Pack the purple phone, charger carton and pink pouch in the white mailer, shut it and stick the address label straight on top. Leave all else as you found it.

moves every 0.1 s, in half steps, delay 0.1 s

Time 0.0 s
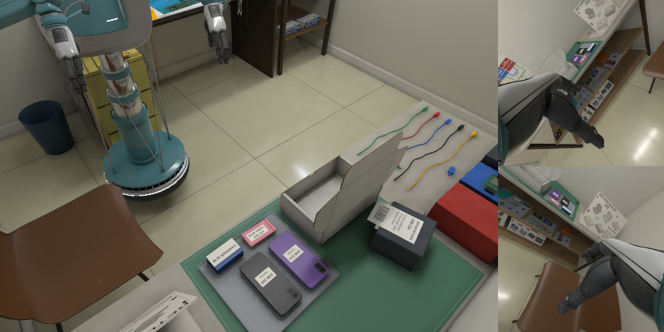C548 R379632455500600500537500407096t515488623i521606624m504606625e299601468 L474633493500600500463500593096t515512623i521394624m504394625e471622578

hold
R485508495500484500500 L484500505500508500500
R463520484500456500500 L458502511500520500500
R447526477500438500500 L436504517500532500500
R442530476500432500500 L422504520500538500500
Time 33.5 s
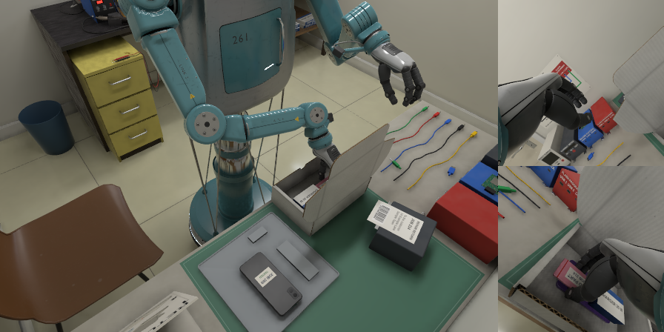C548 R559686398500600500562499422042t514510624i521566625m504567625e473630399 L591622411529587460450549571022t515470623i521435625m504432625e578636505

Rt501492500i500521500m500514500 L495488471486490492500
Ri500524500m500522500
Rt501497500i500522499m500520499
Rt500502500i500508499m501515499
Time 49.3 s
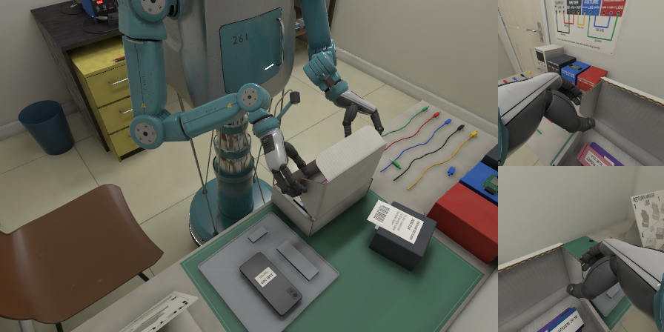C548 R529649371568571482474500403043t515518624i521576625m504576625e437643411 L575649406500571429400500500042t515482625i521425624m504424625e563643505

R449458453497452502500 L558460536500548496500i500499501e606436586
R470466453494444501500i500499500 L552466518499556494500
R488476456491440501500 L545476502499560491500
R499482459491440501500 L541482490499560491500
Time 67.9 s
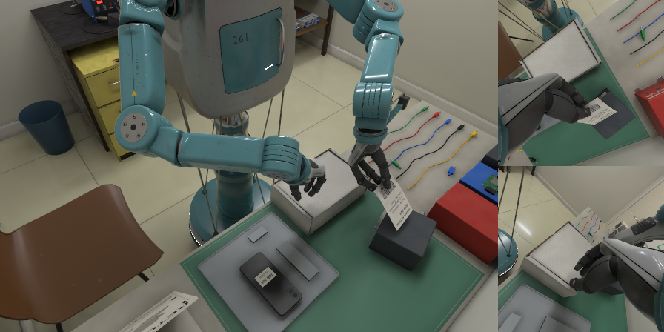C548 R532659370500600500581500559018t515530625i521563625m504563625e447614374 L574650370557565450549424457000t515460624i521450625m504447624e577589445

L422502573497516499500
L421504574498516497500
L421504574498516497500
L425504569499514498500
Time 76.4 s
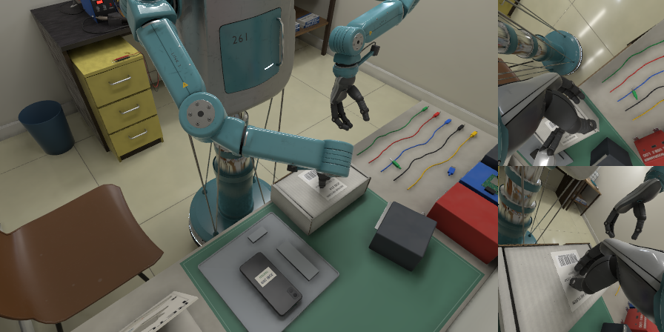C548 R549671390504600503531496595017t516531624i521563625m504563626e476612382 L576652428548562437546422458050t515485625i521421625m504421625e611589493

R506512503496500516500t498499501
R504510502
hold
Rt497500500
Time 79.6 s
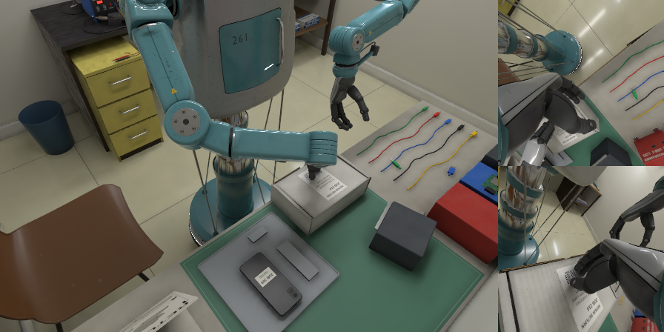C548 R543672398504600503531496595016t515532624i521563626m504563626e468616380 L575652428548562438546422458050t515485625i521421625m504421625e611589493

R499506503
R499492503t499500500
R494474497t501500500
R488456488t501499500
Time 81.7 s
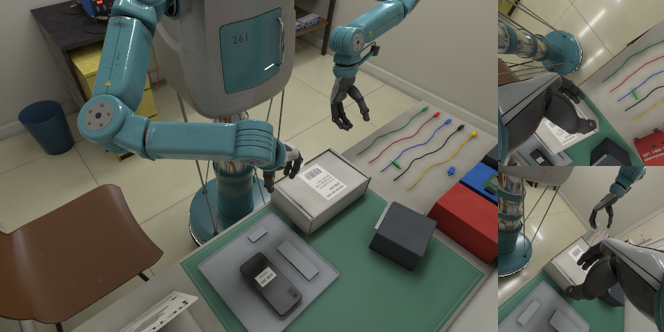C548 R517649372502600499568499573050t515514624i521579625m504579625e434606369 L576652428548562438546422458050t515485625i521421625m504421625e611589493

hold
hold
hold
hold
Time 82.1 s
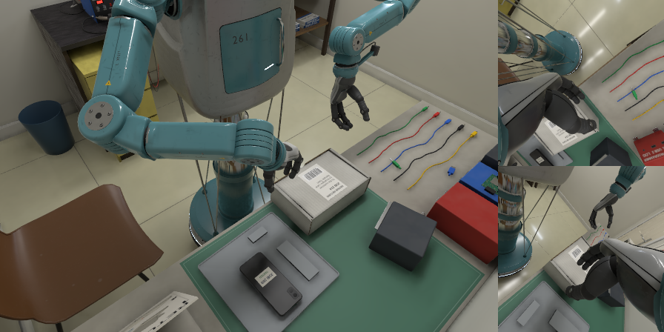C548 R517649372502600499568499573050t515514624i521579625m504579625e434606369 L576652428548562438546422458050t515485625i521421625m504421625e611589493

hold
hold
hold
hold
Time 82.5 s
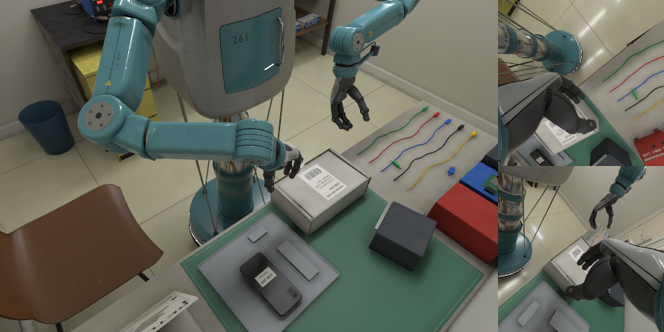C548 R517650372502600499568499573050t515514624i521579625m504579625e434606369 L576652428548562438546422458050t515485625i521421625m504421625e611589493

done
